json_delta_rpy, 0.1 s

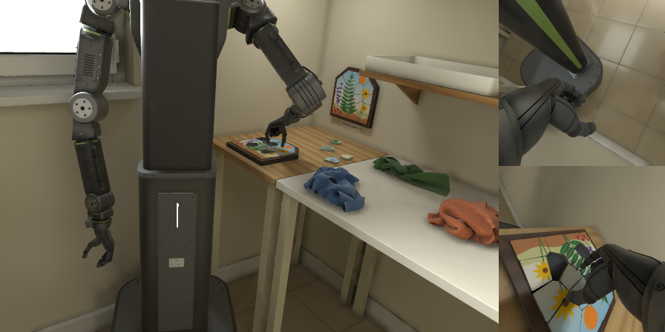R 212 -378 851, 2 -1 -100, 63 78 0, 32, tips 12 8 105, 13 69 105, 6 36 55, -8 35 50, -18 34 43. L -64 266 530, -8 60 -80, 6 80 60, 40, tips 13 -13 104, 18 -66 105, 3 -66 106, -10 -66 102, -23 -68 92. Base. Camera -1234 24 1335, 91 -19 -37, -18 -98 8

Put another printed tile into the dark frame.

{"right": {"position": {"x": -6.2, "y": -19.1, "z": 4.8}, "rotation": {"roll": -0.3, "pitch": -0.1, "yaw": -0.2}, "grip": 0.47, "index": {"index_x": 0.0, "index_y": 1.0, "index_z": 0.0}, "middle": {"middle_x": 0.0, "middle_y": 0.3, "middle_z": 1.3}, "ring": {"ring_x": 0.0, "ring_y": -0.7, "ring_z": 1.1}}}
